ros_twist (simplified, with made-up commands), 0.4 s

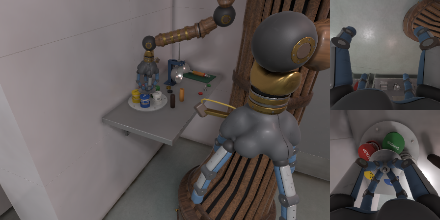R 347 -490 101, 7 -10 -99, 7 99 -10, 24, tips 0 -22 178, 22 0 178, 0 21 178, -21 0 178. L 397 516 361, 0 0 -100, 0 -100 0, 195, tips 0 110 179, 110 0 179, 0 -110 179, -110 0 179. Base. Camera 657 767 733, -27 -80 -53, -95 33 -1

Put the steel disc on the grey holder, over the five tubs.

right_twist: {linear: {x: 0.000, y: 0.000, z: -0.003}, angular: {x: 0.00, y: 0.00, z: 0.00}}
right_gripper: {position: 0.027}
right_thumb: {thumb_x: 0.000, thumb_y: -0.033, thumb_z: 0.014}
right_index: {index_x: 0.046, index_y: 0.003, index_z: 0.021}
right_middle: {middle_x: 0.001, middle_y: 0.045, middle_z: 0.023}
right_ring: {ring_x: -0.046, ring_y: -0.001, ring_z: 0.023}
left_twist: {linear: {x: 0.000, y: 0.000, z: 0.000}, angular: {x: 0.00, y: 0.00, z: 0.00}}
left_gripper: {position: 0.195}
left_thumb: {thumb_x: 0.000, thumb_y: 0.000, thumb_z: 0.000}
left_index: {index_x: 0.000, index_y: 0.000, index_z: 0.000}
left_middle: {middle_x: 0.000, middle_y: 0.000, middle_z: 0.000}
left_ring: {ring_x: 0.000, ring_y: 0.000, ring_z: 0.000}
cmd_vel: {linear: {x: 0.000, y: 0.000}, angular: {z: 0.000}}
